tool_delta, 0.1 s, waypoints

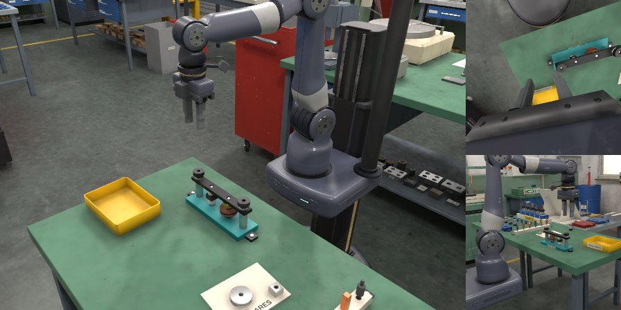R -97 442 929, 0 100 0, 67 0 -74, 40. Base. Camera 1475, 0 51 86, 100 -1 0

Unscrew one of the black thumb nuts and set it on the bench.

R471530521500500500500 B500500500
